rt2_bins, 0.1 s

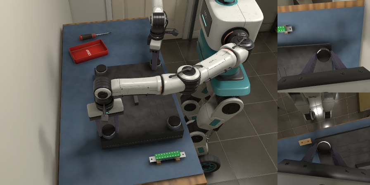R 373 56 92, 0 0 -100, 23 97 0, 57. L 594 473 92, 0 0 -100, 97 23 0, 57. Base. Camera 489 1107 1020, -2 -67 -74, -100 2 1

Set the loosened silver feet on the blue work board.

0 128 128 128 128 128 174 160 128 128 128 128 128 174 159 128 128 128
